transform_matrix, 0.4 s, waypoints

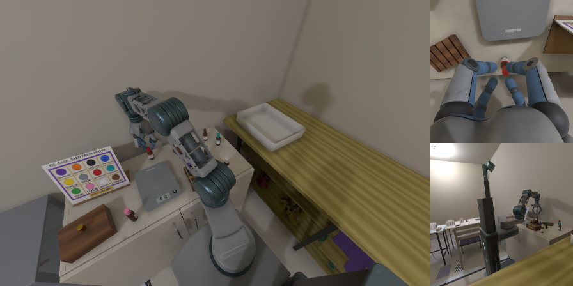R 676 62 131, -1 0 -100, 81 59 -1, 32, tips 0 -26 157, 25 0 157, 0 25 157, -25 0 157. Base. Camera 5 115 710, 56 -42 -71, -60 -80 0
matrix: -0.588 0.809 -0.008 0.676 0.809 0.588 -0.001 0.062 0.004 -0.007 -1.000 0.131; gripper: 0.032; thumb: 0.000 -0.026 0.157; index: 0.025 0.000 0.157; middle: 0.000 0.025 0.157; ring: -0.025 0.000 0.157
base: 0.000 0.000 0.000

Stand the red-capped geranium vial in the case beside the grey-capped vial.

matrix: -0.588 0.809 0.002 0.692 0.809 0.588 -0.001 0.070 -0.002 0.001 -1.000 0.126; thumb: 0.000 -0.025 0.157
